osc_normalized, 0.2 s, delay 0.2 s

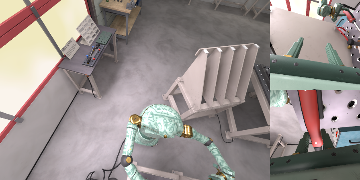R 559 -87 108, -4 -30 -95, 100 8 -6, 33. L 451 355 346, 50 -86 0, -1 -1 -100, 62. Base. Camera 340 -282 1351, -49 -1 -87, -17 98 8

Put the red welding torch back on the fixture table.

[-0.005, -0.033, -0.144, 0.000, 0.000, 0.000, 0.99, 0.000, 0.000, 0.000, 0.000, 0.000, 0.000, -0.13, 0.000, 0.000, 0.000]
